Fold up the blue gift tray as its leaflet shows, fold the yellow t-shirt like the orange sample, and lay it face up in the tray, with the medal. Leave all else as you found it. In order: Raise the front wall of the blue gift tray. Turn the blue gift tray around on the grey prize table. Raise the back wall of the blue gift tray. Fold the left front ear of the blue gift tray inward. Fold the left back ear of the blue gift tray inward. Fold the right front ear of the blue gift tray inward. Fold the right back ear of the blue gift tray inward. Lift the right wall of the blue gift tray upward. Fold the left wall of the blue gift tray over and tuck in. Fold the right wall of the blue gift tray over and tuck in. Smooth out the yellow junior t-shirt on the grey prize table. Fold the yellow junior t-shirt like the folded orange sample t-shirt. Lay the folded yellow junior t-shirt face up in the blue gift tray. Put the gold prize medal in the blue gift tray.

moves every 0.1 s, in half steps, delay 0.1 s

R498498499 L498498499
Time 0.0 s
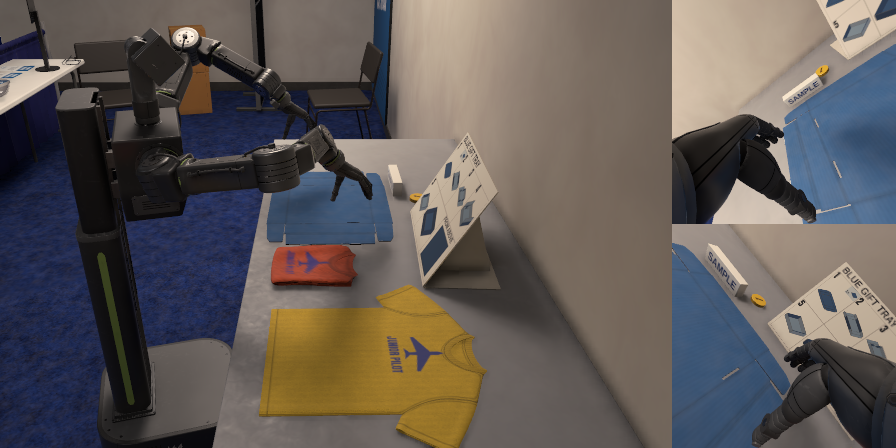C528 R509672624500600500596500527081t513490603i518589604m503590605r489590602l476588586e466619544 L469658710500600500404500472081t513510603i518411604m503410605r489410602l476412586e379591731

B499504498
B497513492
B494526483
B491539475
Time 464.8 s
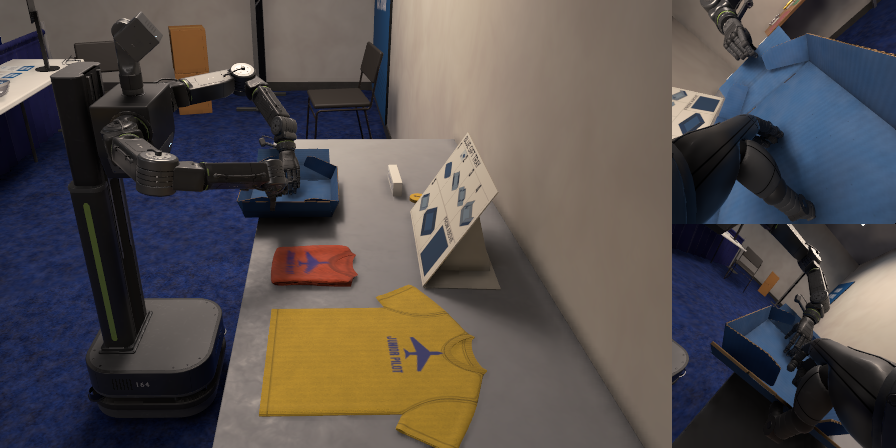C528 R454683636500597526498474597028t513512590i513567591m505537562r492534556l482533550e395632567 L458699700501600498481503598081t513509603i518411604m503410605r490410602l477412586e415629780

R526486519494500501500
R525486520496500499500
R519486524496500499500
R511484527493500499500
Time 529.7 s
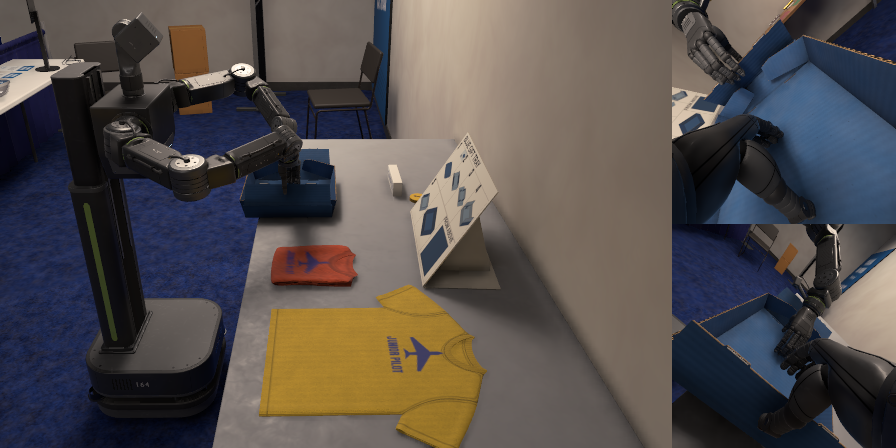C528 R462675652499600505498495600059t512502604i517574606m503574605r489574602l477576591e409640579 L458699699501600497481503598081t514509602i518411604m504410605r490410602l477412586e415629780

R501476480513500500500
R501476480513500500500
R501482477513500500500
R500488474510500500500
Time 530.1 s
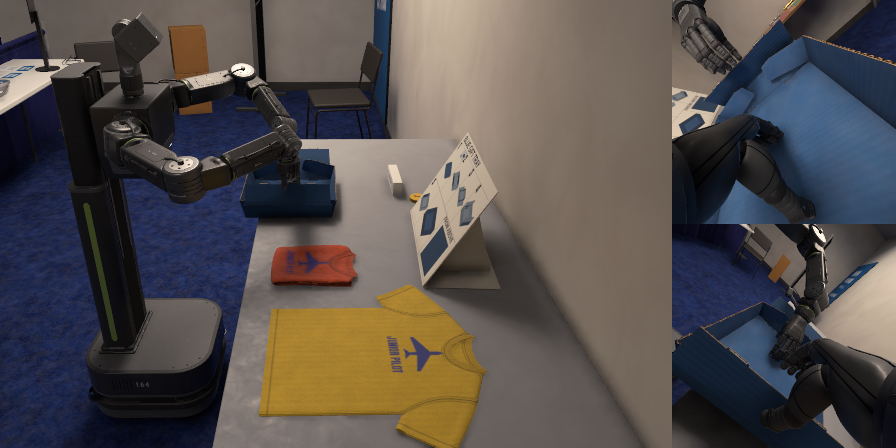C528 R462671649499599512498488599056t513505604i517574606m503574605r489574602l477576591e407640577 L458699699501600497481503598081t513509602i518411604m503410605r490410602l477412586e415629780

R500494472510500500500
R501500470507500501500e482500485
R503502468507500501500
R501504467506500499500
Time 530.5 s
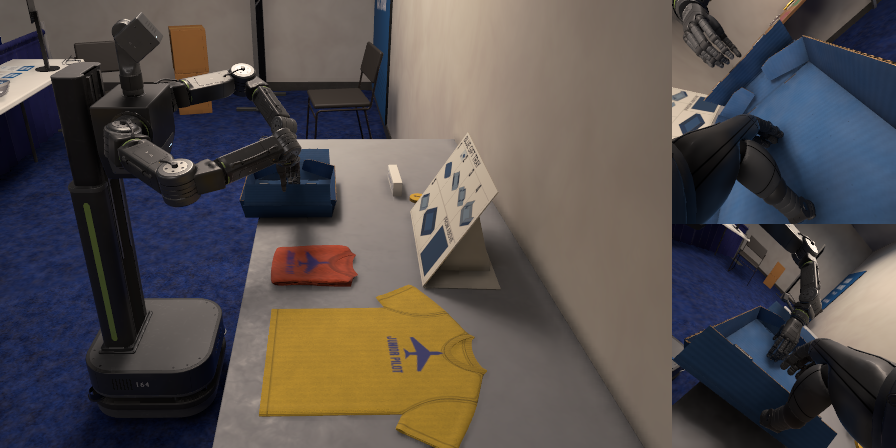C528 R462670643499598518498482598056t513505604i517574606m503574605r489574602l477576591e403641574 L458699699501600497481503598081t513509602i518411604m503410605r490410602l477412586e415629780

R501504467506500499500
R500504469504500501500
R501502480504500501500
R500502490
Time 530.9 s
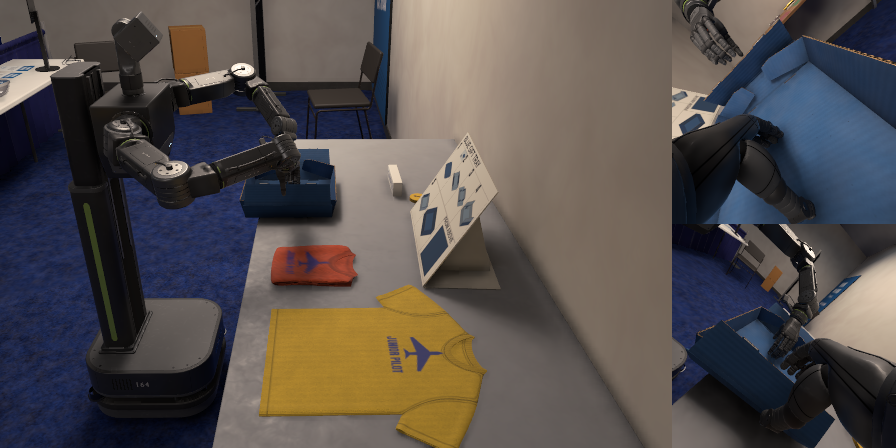C528 R462671639499598521498479598056t513505604i517574606m503574605r489574602l477576591e401642573 L458699699501600497481503598081t513509602i518411604m503411605r490410602l477412586e415629780

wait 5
Lm499508503
hold
hold
Lm499508502
hold
hold
hold
Lt500498501
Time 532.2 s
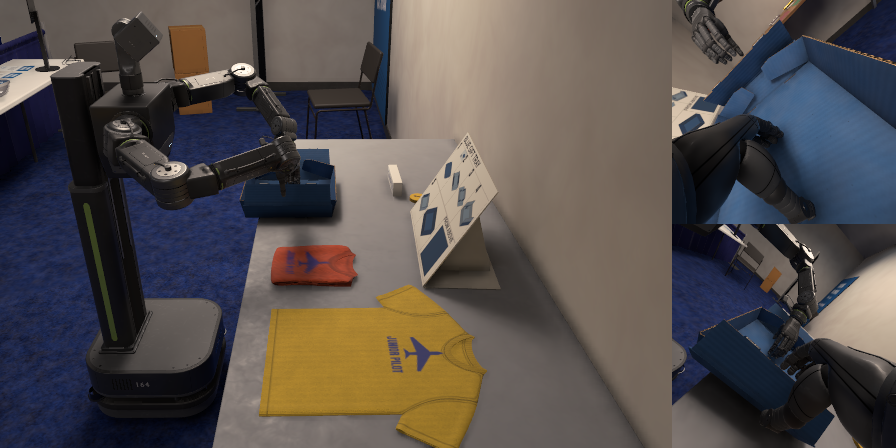C528 R462671638499598522498478598056t513505604i517574606m503574605r489574602l477576591e401642572 L458699699501600497481503598081t513509602i518411604m503411605r490410602l477412586e415629780

hold
hold
hold
Lm499507503
hold
hold
Lm499507503
hold
Lm500506503
hold
Lt500498500
hold
hold
Lm499506502
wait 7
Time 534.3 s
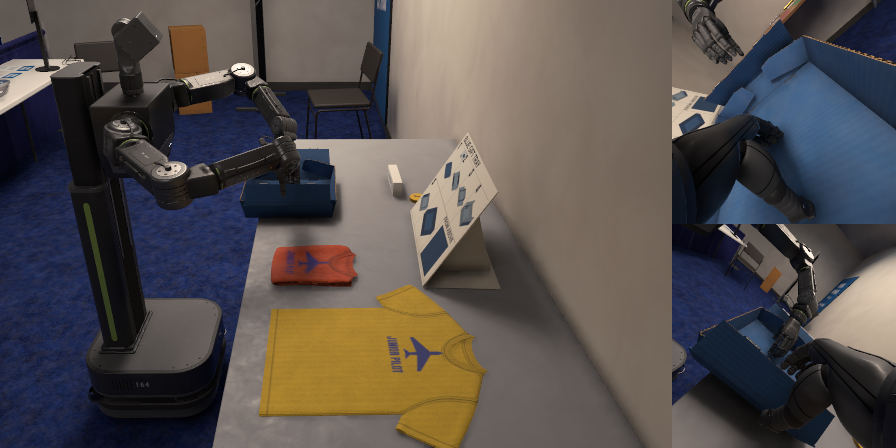C528 R462671638499598522498478598056t513505604i517574606m503574605r489574602l477576591e401642572 L458698699501600497481503598081t513509602i518411604m503410605r490410602l477412586e415629780

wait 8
R501508498
R501516498
R501522498
R501524498497500500500
R500524497
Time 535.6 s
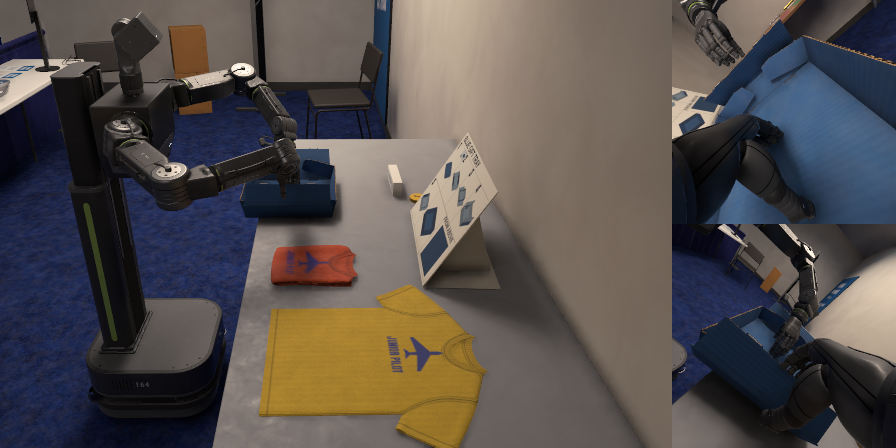C528 R462673638499598522498478598056t513505604i517574606m503574605r489574602l477576591e401643572 L458698699501600497481503598081t513509602i518411604m503410605r490410602l477412586e415629780

R498524499
R500520503
R501516508
R500512516
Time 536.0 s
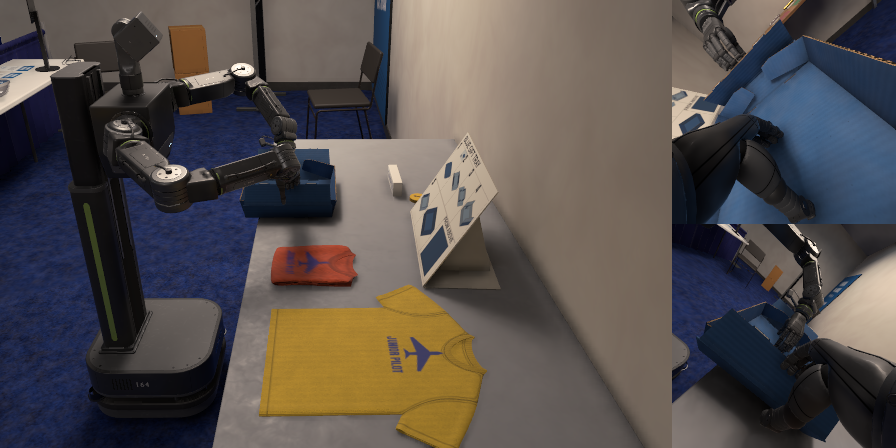C528 R462677637499598521498479598056t513505604i517574606m503574605r489574602l477576591e400644572 L458698699501600497481503598081t513509602i518411604m503410605r490410602l477412586e415629780

R501510521
R501508524 Lm499505501
R501506524i501500499
R499506523
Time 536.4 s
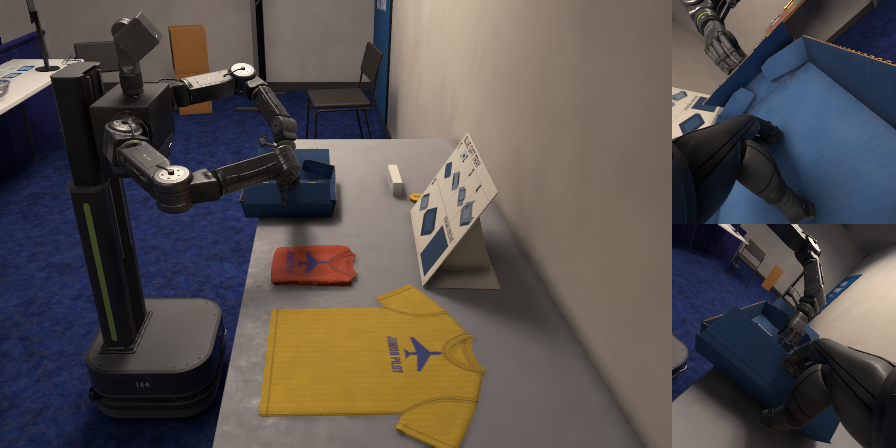C528 R462679641499598521498479598056t513505604i517573606m503574605r489574602l477576591e402645573 L458699699501600498481503598081t513509602i518411604m503410605r490410602l477412586e415629780

R499508523 Lm500505502
R501510521e505500504 Lm500505503
R501512521e505500504
R501512521e508502506
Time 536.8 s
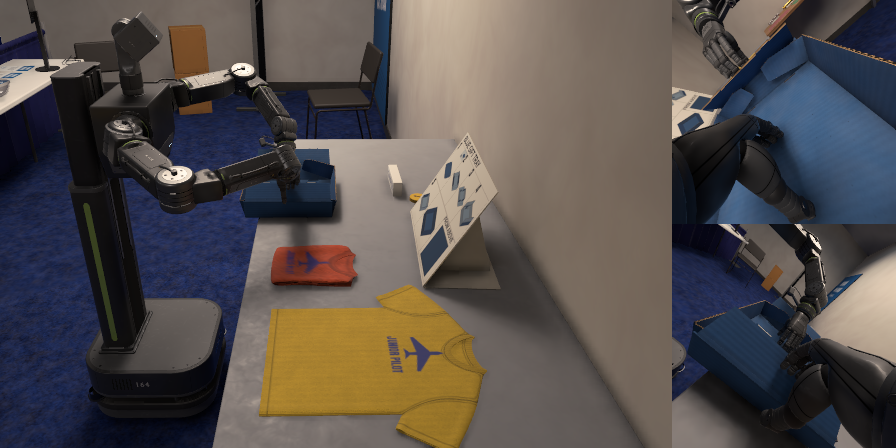C528 R462680644499598521498479598056t513505604i518573605m503574605r489574602l477576591e403645574 L458699699501600498481502598081t513509602i518411604m503410604r490410602l477412586e415629780

R501512521i500501501e509500508
R501510514e508500506
R501506508m500500501e505500504
Lm499505503
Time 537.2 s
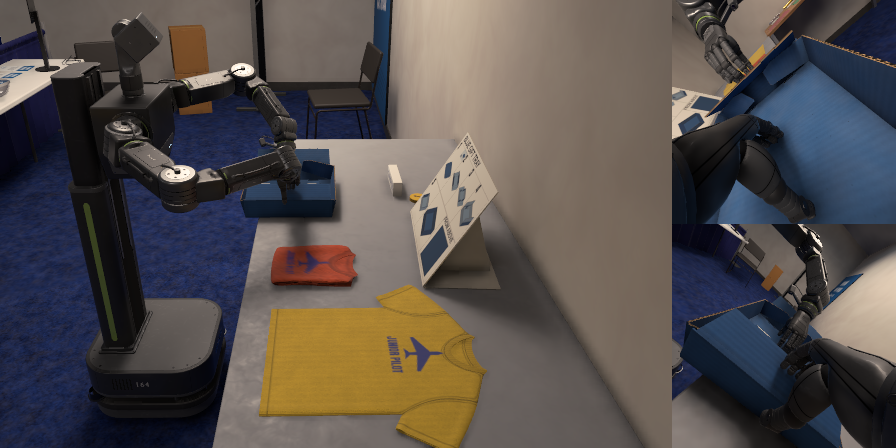C528 R462681647499598521498479598057t513505604i518574605m503574605r489574602l477576591e404645575 L458699699501600498481502598081t513509602i518411604m503410605r490410602l477412586e415629780

hold
hold
Ri499500500
Rm500500499
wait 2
R500506503
R502510507498502499500m500500501
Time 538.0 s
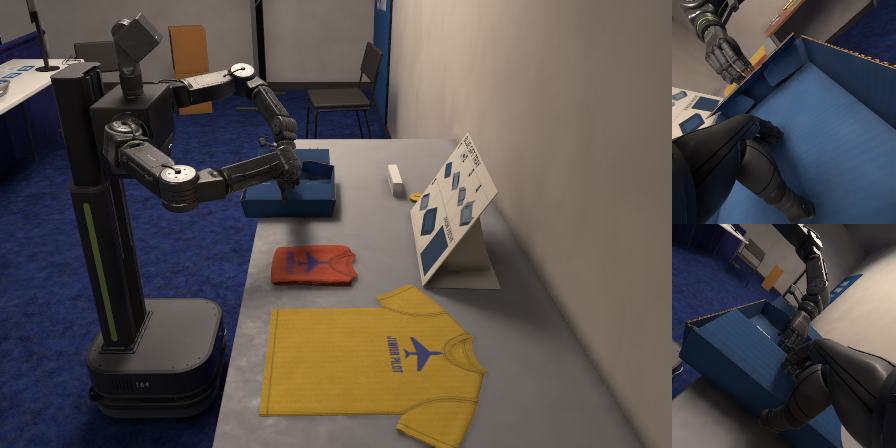C528 R461681648499598521498479598056t513505604i517574606m503573605r489574602l477576591e404645575 L458699699501600497481503598081t513509602i518411604m503410605r490410602l477412586e415629780

R502514510i500499500
R502516510
R501516508i500499499
R501518508m500501500
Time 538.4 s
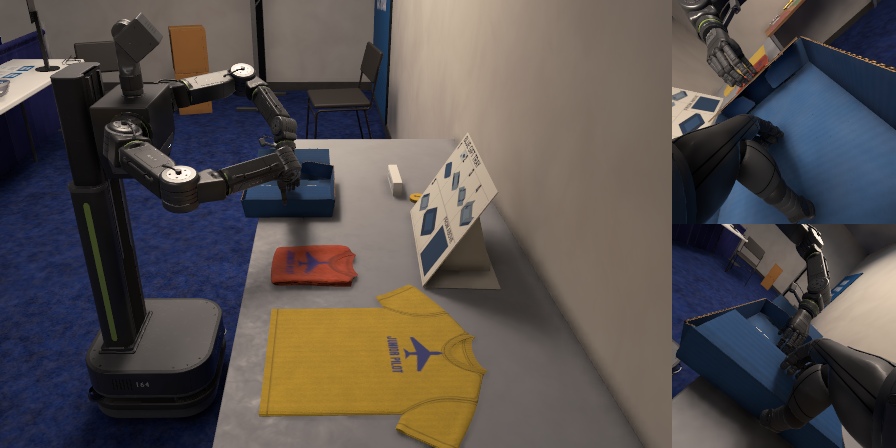C528 R462683649500598521499479598056t513505604i517573606m503573605r489574602l477576591e404646576 L458699699501600497481503598081t513508602i518411604m503410605r490410602l477412586e415629780

R502520507m500502500
R502522507m500503501
R502518504i500501501m500505502
hold
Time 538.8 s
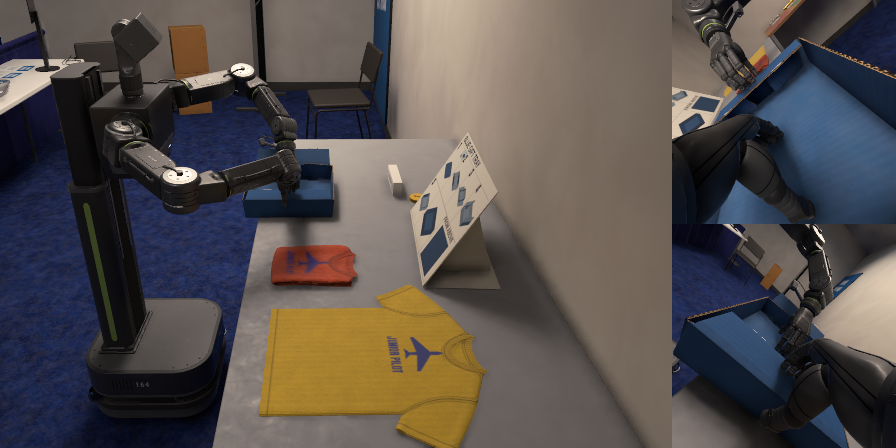C528 R462685650500598521499479598054t513505604i518573605m504570604r489574602l477576591e405647576 L458698699501600497481503598081t513509602i518411604m503410605r490410602l477412586e415629780

Rm499507502
Rm499507502
Rm499508502 Lm500505502
hold
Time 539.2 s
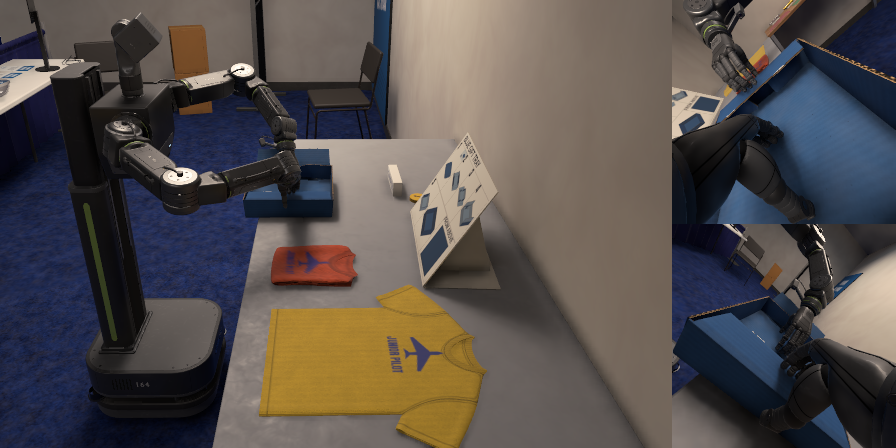C528 R462686650500598521499479598056t513505604i518574606m503572604r489574602l477576591e405647576 L458698699501600497481503598081t513509602i518411604m503410605r490410602l477412586e415629780

hold
hold
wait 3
Rm500502502
hold
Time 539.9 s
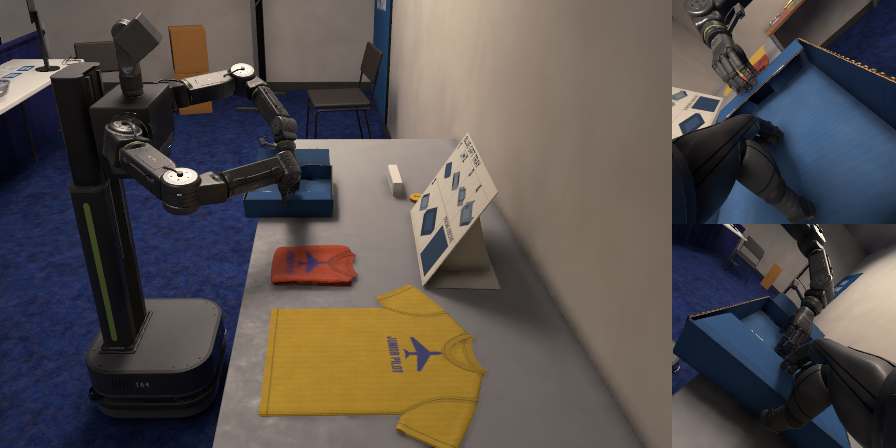C528 R462686650500598521499479598058t513505604i518574606m503576605r489574602l477576591e405647576 L458699699501600498481503598081t513509602i518411604m503410605r490410602l477412586e415629780

hold
Rm500501501
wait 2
Rm500500501 Lt501498500m500505503
hold
Rm501500500
hold
Rm501500500
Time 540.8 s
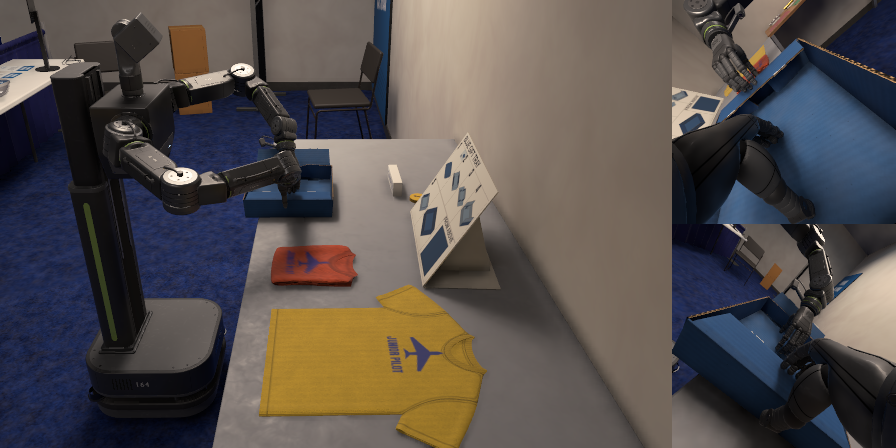C528 R462686650500598521499479598057t512505604i518574606m503575605r489574602l477576591e405647576 L458698700501600497481503598081t513508602i518411604m504410605r490410602l477412586e415629780

hold
Rm500499501
hold
hold
Rm500498501
Lm499506502
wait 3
Rm500497501
Lt500498501
hold
hold
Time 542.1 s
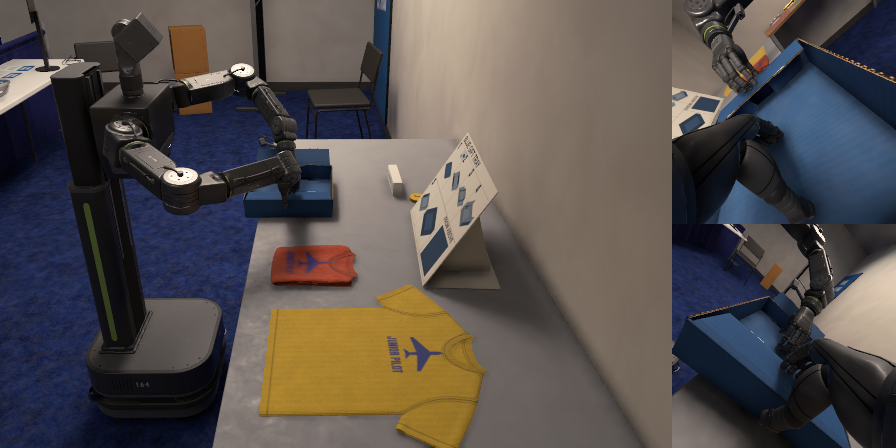C528 R462686650500598521499479598057t512505604i518574606m503575606r489574602l477576591e405648576 L458699699501600497481503598081t513509602i518411604m503410605r490410602l477412586e415629780

Rm501497500 Lm500505502
hold
Rm501496500
hold
Rm500496500 Lt500498500
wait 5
Rm501496501
Lm499506502
Rm501495501
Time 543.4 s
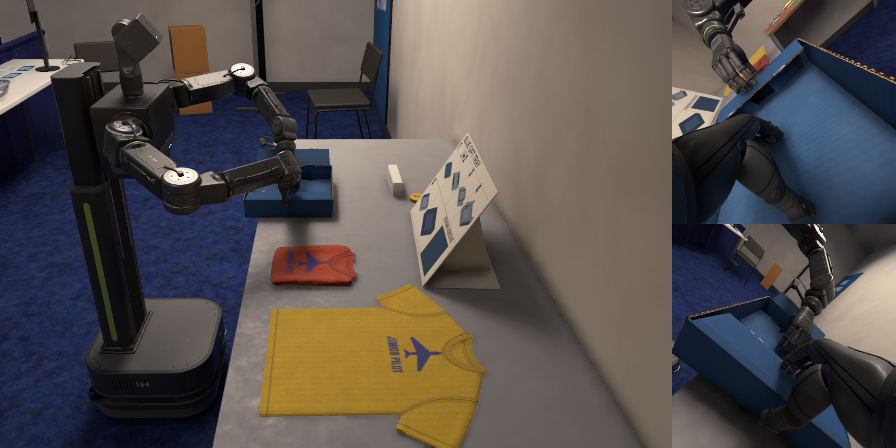C528 R462686650500598521499479598057t512505604i518574606m503574605r489574602l477576591e405648576 L458699699501600498481503598081t513508602i518411604m504410605r490410602l477412586e415629780

hold
Rm500495500
hold
R500508500t500507501i500496500m500494500r500495500l500495500
R500510503496500499500i500491500
R501512506493500499500t500506500i500491500m500495500r500495500l500496500
R499512507492500501500t500503500i500496500m500495500r500495500l500496500
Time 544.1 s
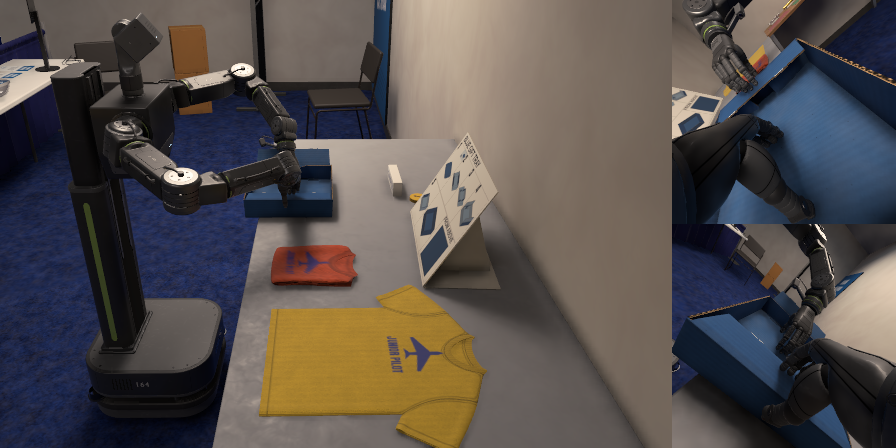C528 R462687651500598520499480598047t513511605i517569606m503572606r489569602l477571592e405647576 L458699699501600498481502598081t513508602i518411604m503410605r490410602l477412586e415629780

R499512507490498502500t500503500i500495500m500495500l500496500
R499510507490498502500m500495500r500497500
R501510506492498501500i500498500m501499500 Lm500506503
Rt501512498i500493499m501496499
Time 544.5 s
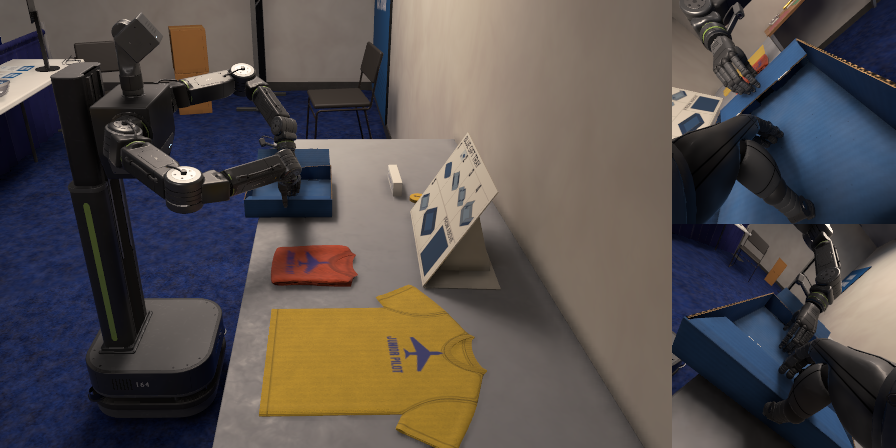C528 R462688652499599515498485599040t513514605i517565606m503567605r489565602l477567592e406647578 L458699699501600498481502598081t513508602i518411604m503410605r490410602l477412586e415629780

R502506501496500499500t502522495i500488498m501494499
Rt500499500i501500500m500497500
Rt500497500
Rt499496500
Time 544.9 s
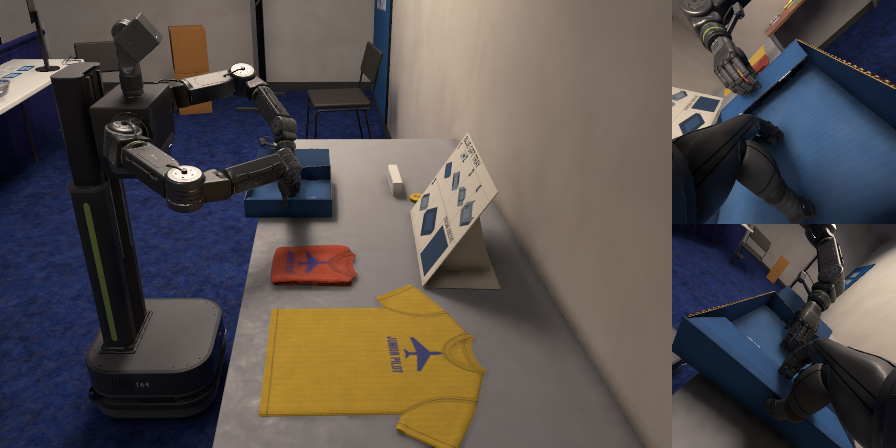C528 R462688652500599514498486599037t513515604i518564605m504566605r489565602l477567592e407647578 L458699699501600497481503598081t513508602i518411604m503410605r490410602l477412586e415629780

Rm499498500
Rt500499500
Rm499498501
Rt500501500
R501506498t500503500i500498500m500497501r500498500l500498500
R501510498494500501500t500507500i499496500m500499500
R503512497492500501500t501516497i499491498m500496499r500495500l500495500
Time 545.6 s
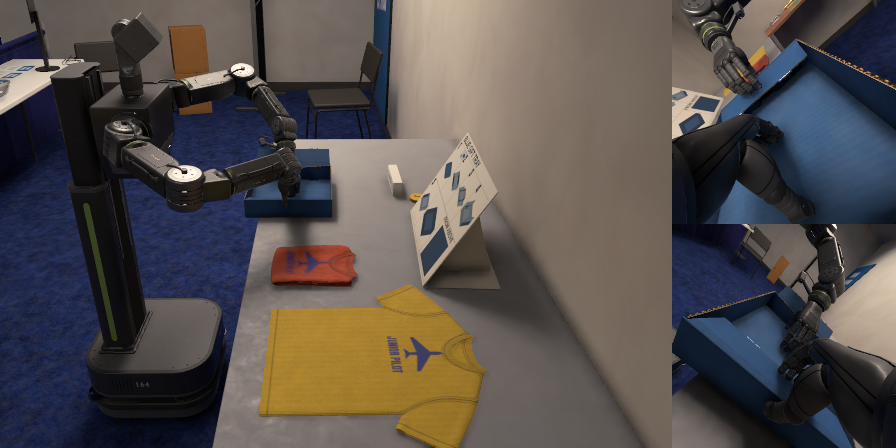C528 R461688652500599514498486599037t513515604i518564605m503565605r489564602l477566592e407647578 L458698700501600497481503598081t513508602i518411604m503410605r490410602l477412586e415629780

R503514497490500502500t502524493i499487497m500493498r500495500
R503514497492500501500t502520495i500489498m500494499 Lm499507502
Rt501516496r500497500l500497500
Rt501508499i500493499m500496500r500497499
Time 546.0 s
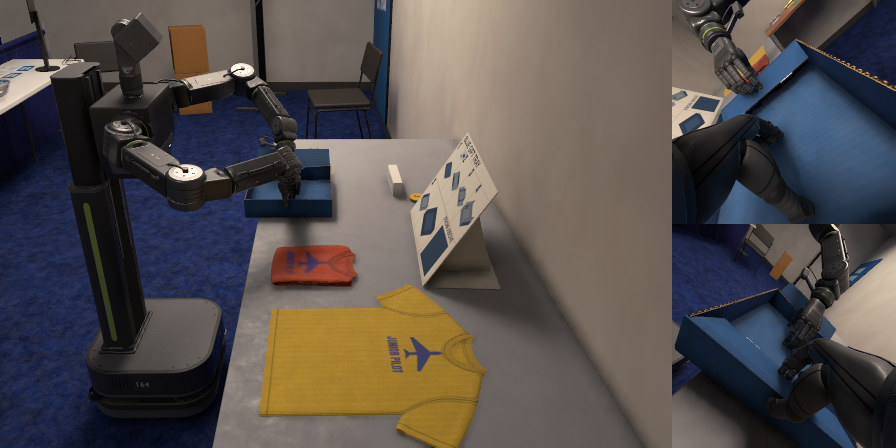C528 R461689652500599510498490599032t513519604i517563605m503565605r489560603l477561592e407646579 L458699699501600497481503598081t513508602i518411604m503410605r490410602l477412586e415629780

Rt500504500i500496500m500497500
R501512498r500498499
hold
R501512498
Rt500503499m500498500
Rt500502500i500498500r500500501
Rt500501500m500499500 Lm500507502
R501514498496500502500t500506499i500496499m500498500 Lt501498500m500507502
R501516496493500502500r500499500 Lm500507503
R502520494492500501500
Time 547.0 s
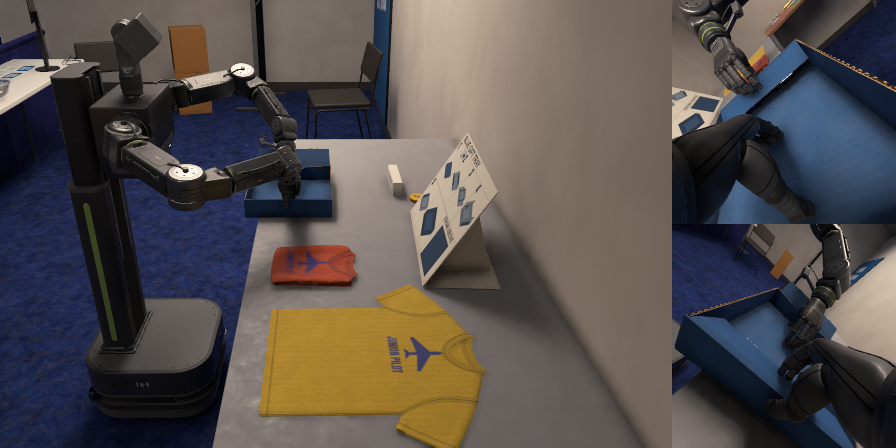C528 R461689652500600509498491600033t513517604i518562605m503564605r489559602l477559592e407646579 L458699699501600498481502598081t513508602i518411604m503410605r490410602l477412586e415629780

R501522493490500502500
R502522491
R502522491493502502500r500499500 Lm501508503
L500524500
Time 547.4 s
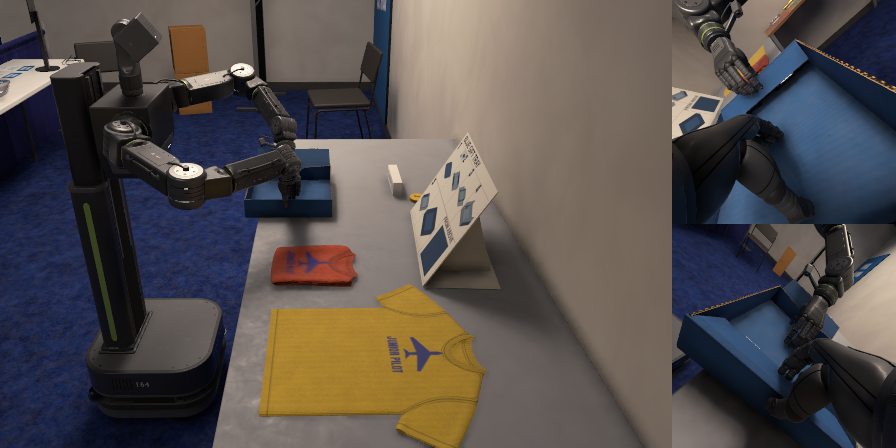C528 R461689652500600507498493600033t513519604i517563605m503565605r489559602l477559592e408646579 L457699700501600497481503598081t513508602i518411604m503409605r490410602l477412586e415629780

Rr500499500
R502522494 Lm501509502
Rr500499500
Lt502499501
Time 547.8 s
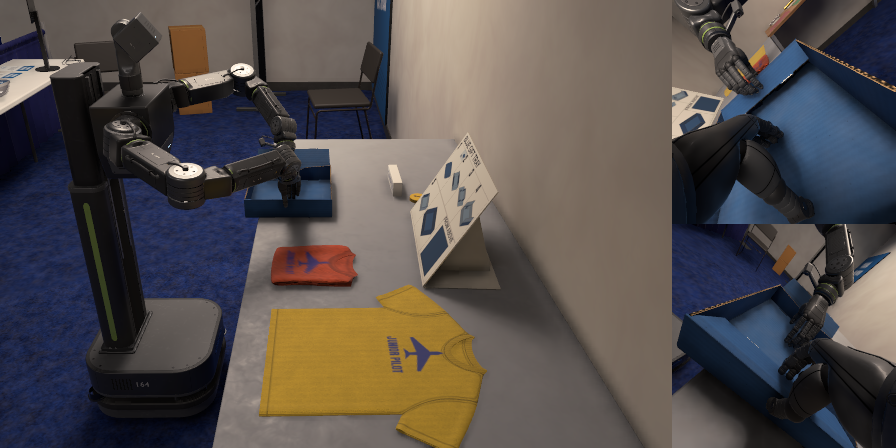C528 R461689652501600506499494600033t512519604i518564605m503565605r489560602l477559592e408646579 L457699700501600497480503598081t513508602i518411604m503410605r490410602l477412586e415629780

hold
hold
hold
hold
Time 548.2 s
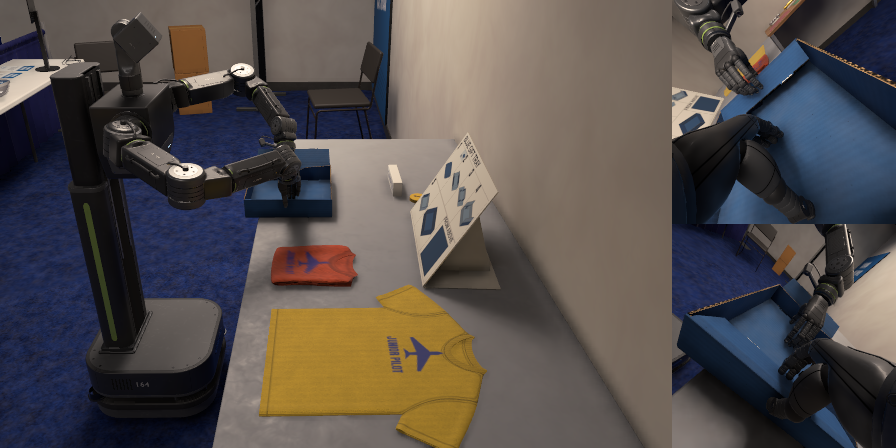C528 R461689651501600507499494600033t512519604i518564605m503565605r489560602l477559592e408646579 L458699699501600498481503598081t513509602i518411604m503410605r490410602l477412586e415629780

hold
hold
hold
hold
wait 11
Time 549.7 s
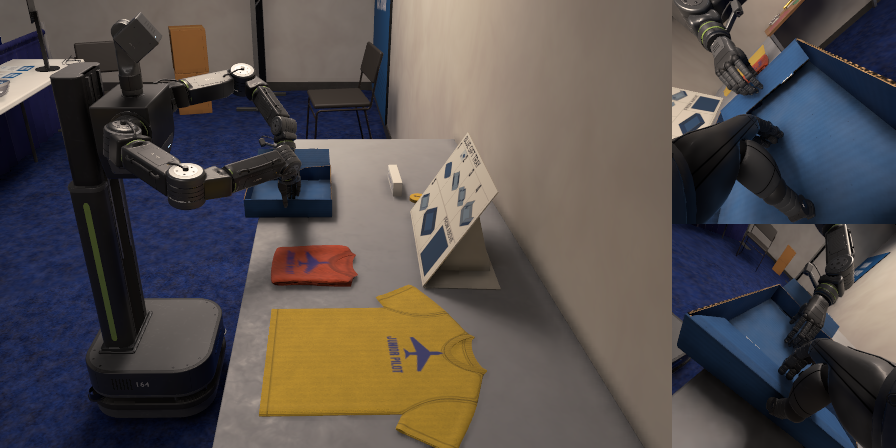C528 R461689651501600506499494600033t512519604i518564605m503565605r489560602l477559592e408646579 L458698699501600498481503598081t513508603i518411604m503410605r490410602l477412586e415629780

hold
hold
hold
hold
Lm501509502
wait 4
Lt502498500m501509503
hold
hold
Lt502499500
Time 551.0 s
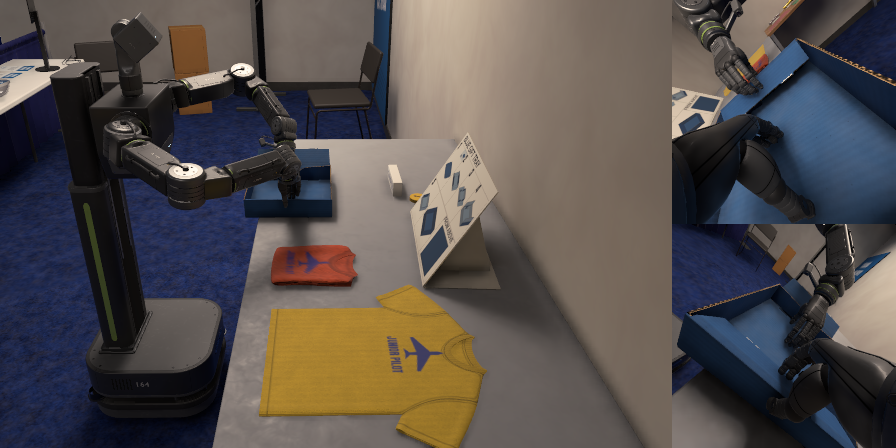C528 R461689651501600506499494600033t512519604i518563605m503565605r489560602l477559592e408646579 L458699700501600498481502598081t513508602i518411604m504410605r490410602l477412586e415629780

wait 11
Lt503499500m500510502
hold
hold
Lt503498501m500510503
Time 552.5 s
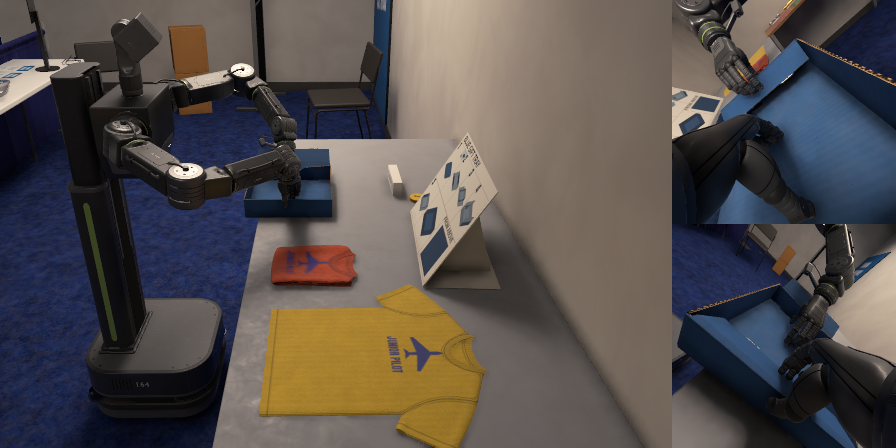C528 R461689651501600506499494600033t512519604i518563605m503565605r489560602l477559592e408646579 L458699699501600497481503598081t513509602i518411604m503410605r490410602l477412586e415629780

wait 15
Lm501510502
hold
hold
hold
hold
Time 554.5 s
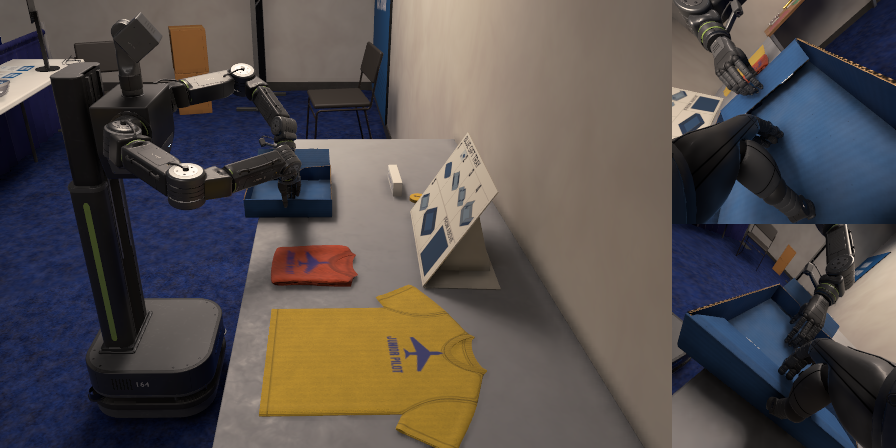C528 R461689651501600506498494600032t512519604i518563605m503565605r489560602l477559592e408646579 L458699699501600498481503598081t514508603i518411604m504410605r490410602l477412586e415629780

hold
Lm501510503
hold
hold
hold
hold
Lm500510503
hold
hold
hold
hold
hold
hold
Lm500510502
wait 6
R503516497
R503512497r500500501
R504508498496500505500
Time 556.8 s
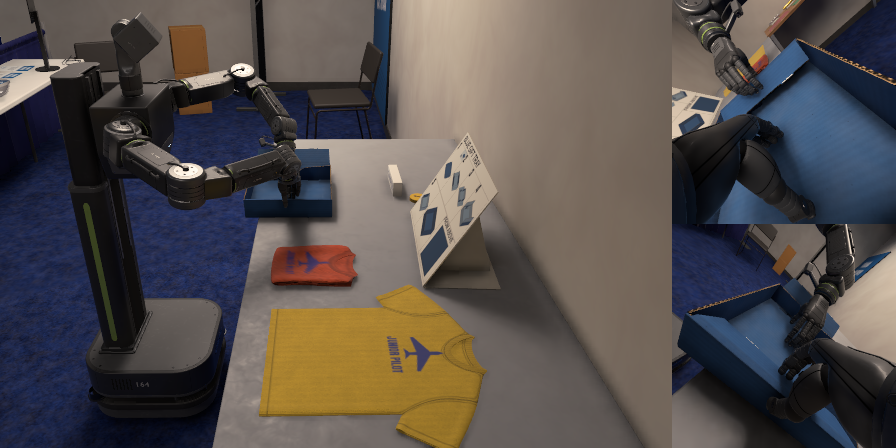C528 R461689651501600506499494600032t512519604i518563605m503565605r489560602l477559592e408646579 L458699699501600498481503598081t513508603i518411604m503410605r490410602l477412586e415629780

R503506500 Lm501509502
R503506500
Rr500499500 L497524503
Lm500509503
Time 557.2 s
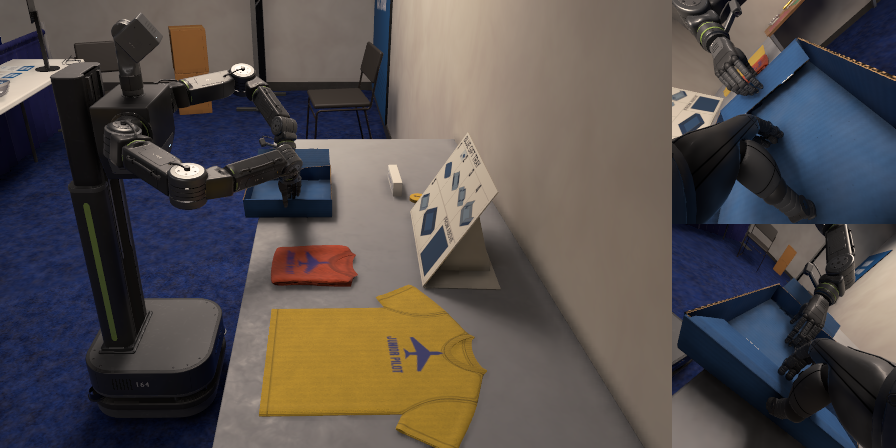C528 R462689652499600505498495600032t512519604i518562605m503564605r489560602l477559592e408645579 L458699699501600498481502598081t514509602i518411604m504411605r490410602l477412586e415629780

Rt500503500i500497500
Rt500502500m500498500
Rt500501500i500498500 Lm500509503
Rt501500500i500499500m500499500
Lt502498500
Rt500499500
R503506497
R502506494500500500500
R502504491 Lm499509503
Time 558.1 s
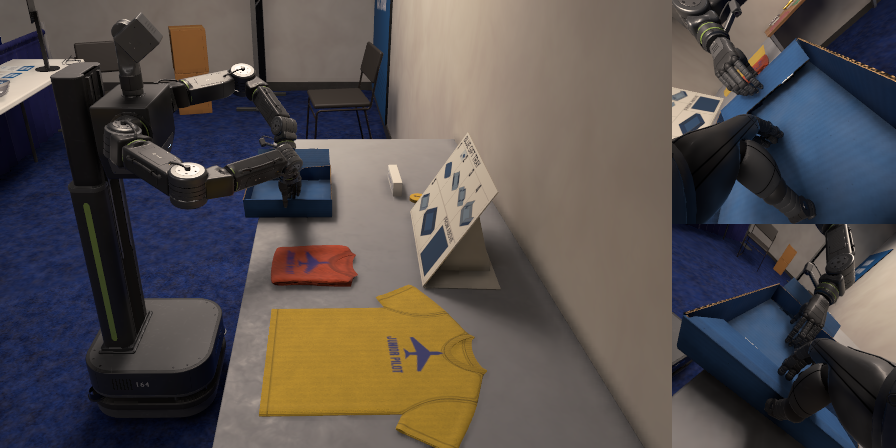C528 R462689652499600505498495600034t513517604i518562605m503564605r489560602l477559592e408645580 L458699699501600497481503598081t514509602i518411604m504410605r490410602l477412586e415629780

R502504488
R502502488500500500500
R500502487501500498500t500499500i500499500m500497500r500503500l500506500
R500502487m500496500r500503500
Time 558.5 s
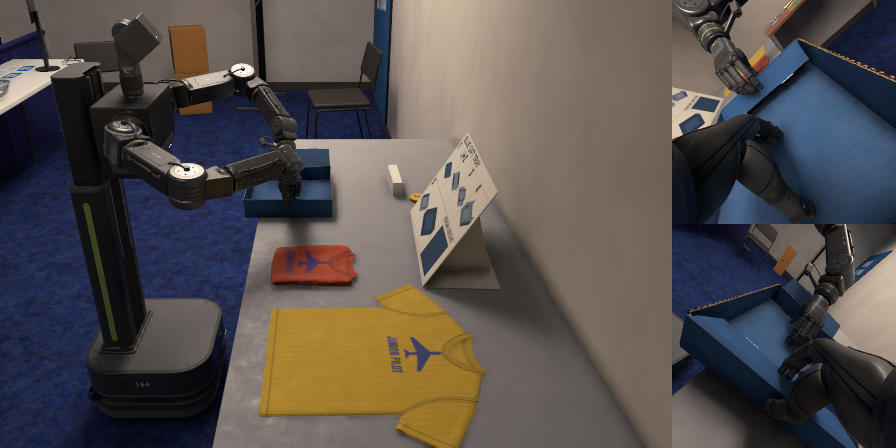C528 R462689651499600506498494600035t513517604i518564605m503566605r489561602l477559592e408646579 L458699700501600497481503598081t514508602i518411604m504410605r490410602l477412586e415629780

R500502490m500495500
Rm500493499r500501500
Ri500496500m500492499
R501502498500500500500m500491499r500499500
Rm500490498
R501502498i500496499m501490498
